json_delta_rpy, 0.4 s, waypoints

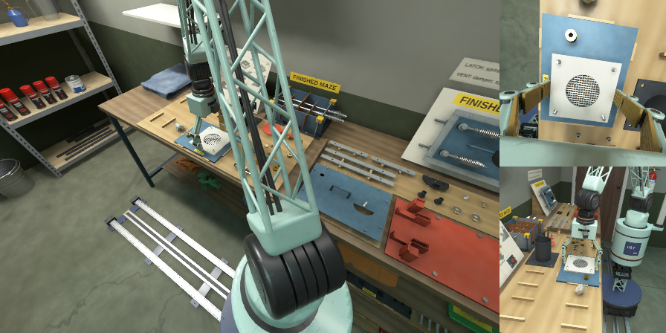R 596 -389 29, 0 0 -100, -1 -100 0, 155. Base. Camera 24 144 678, 37 -56 -74, -83 -55 0

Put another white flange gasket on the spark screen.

{"arm": {"position": {"x": -0.2, "y": 0.0, "z": 0.0}, "rotation": {"roll": 0.1, "pitch": 0.0, "yaw": 0.0}, "grip": 1.00}, "base": {"forward": 0.2, "left": 0.0, "turn_left": 0.0}}
